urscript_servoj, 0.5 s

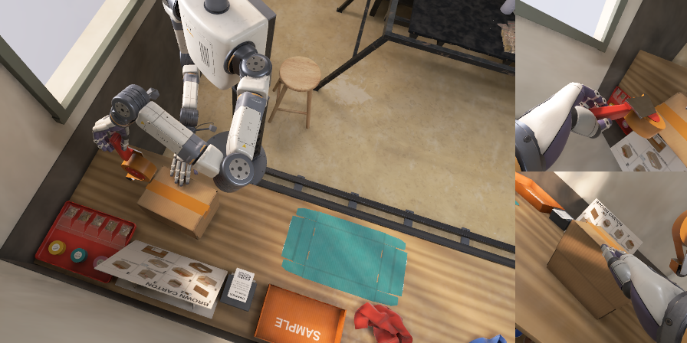R joints -4 1 -54 101 -14 -40 13, 353 170 944, 25 26 -93, 66 66 36, 29, tips 55 104 75, 27 143 98, 5 153 102, -17 145 97, -40 123 85. L joints 87 44 -65 114 76 -84 -8, 531 132 1323, 30 30 -90, -40 90 17, 16, tips 19 -31 124, 26 -63 126, 4 -60 126, -12 -52 121, -28 -56 109. Torso joints 908. Base. Camera 529 717 2241, -28 -26 -92, -77 63 6
servoj([-0.0713, 0.0240, -0.9419, 1.7572, -0.2406, -0.6968, 0.2343]) # right
rq_move(178) # right
set_thumb([0.055, 0.104, 0.075]) # right
set_index([0.027, 0.143, 0.098]) # right
set_middle([0.005, 0.153, 0.102]) # right
set_ring([-0.017, 0.145, 0.097]) # right
set_little([-0.040, 0.123, 0.085]) # right
servoj([1.5119, 0.7633, -1.1344, 1.9838, 1.3305, -1.4628, -0.1429]) # left
rq_move(213) # left
set_thumb([0.019, -0.031, 0.124]) # left
set_index([0.026, -0.063, 0.126]) # left
set_middle([0.004, -0.060, 0.126]) # left
set_ring([-0.012, -0.052, 0.121]) # left
set_little([-0.028, -0.056, 0.109]) # left
set_torso([0.908])
set_base([0.000, 0.000, 0.0000])

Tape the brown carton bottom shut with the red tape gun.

servoj([-0.0693, 0.0970, -0.8656, 1.8077, -0.1912, -0.7479, 0.2469]) # right
rq_move(216) # right
set_index([0.027, 0.142, 0.098]) # right
set_middle([0.003, 0.138, 0.116]) # right
set_ring([-0.018, 0.144, 0.099]) # right
set_little([-0.040, 0.123, 0.084]) # right
servoj([1.5149, 0.7633, -1.1336, 1.9808, 1.3352, -1.4682, -0.1462]) # left
rq_move(255) # left
set_thumb([0.020, -0.068, 0.106]) # left
set_index([0.020, -0.035, 0.113]) # left
set_middle([0.005, -0.048, 0.120]) # left
set_little([-0.027, -0.055, 0.109]) # left
set_base([-0.015, 0.021, 0.0697])
